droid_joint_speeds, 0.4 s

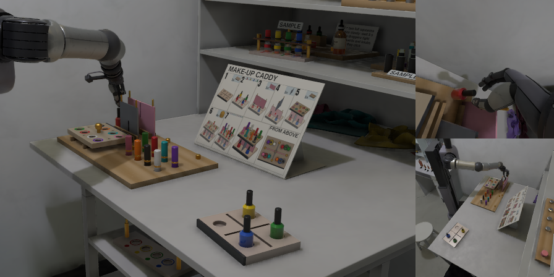R joints 83 6 75 49 -107 -39 15, 667 45 872, 12 -17 -98, 81 59 0, 26, tips 12 20 104, 20 59 106, 6 59 106, -8 34 55. Torso joints 795. Base. Camera -838 -1145 1327, 84 46 -30, 48 -88 2

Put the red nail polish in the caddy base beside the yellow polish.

[-0.10, -0.08, -0.04, -0.16, 0.02, 0.11, -0.05, 0.81, 0.000, 0.013, 0.000, 0.000, -0.019, 0.000, 0.000, -0.019, 0.000, 0.000, 0.000, 0.000, 0.000, 0.000, 0.000, 0.000]
